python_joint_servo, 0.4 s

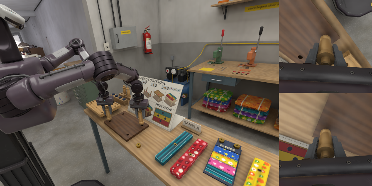R joints 102 9 -126 70 -61 22 108, 575 -83 88, 0 0 -100, -70 71 0, 30. L joints 113 22 -130 114 -54 8 57, 407 98 89, 0 1 -100, -86 51 0, 30. Torso joints 777. Base. Camera 271 -764 589, 38 83 -41, 88 -46 -10
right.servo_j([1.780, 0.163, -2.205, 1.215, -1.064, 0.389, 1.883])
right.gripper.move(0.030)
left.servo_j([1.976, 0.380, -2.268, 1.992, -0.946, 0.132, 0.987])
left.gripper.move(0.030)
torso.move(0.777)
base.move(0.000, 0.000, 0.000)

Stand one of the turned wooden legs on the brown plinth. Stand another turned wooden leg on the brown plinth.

right.servo_j([1.740, 0.153, -2.213, 1.191, -1.041, 0.367, 1.880])
right.gripper.move(0.017)
left.servo_j([1.914, 0.377, -2.267, 1.962, -0.944, 0.087, 0.967])
left.gripper.move(0.018)
torso.move(0.778)
